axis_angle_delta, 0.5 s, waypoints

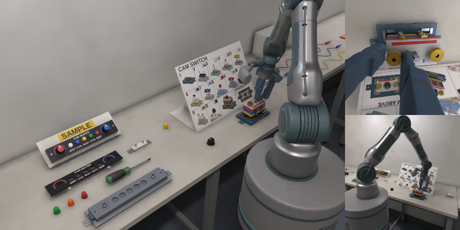R 446 -242 93, 2 13 -99, 15 98 13, 29. Base. Camera -475 775 956, 69 -42 -59, -52 -86 0

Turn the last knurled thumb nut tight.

position: -1.4 -0.7 0.0; rotation: 0.01 0.00 1.00 68.1
base: 0.0 0.0 0.0
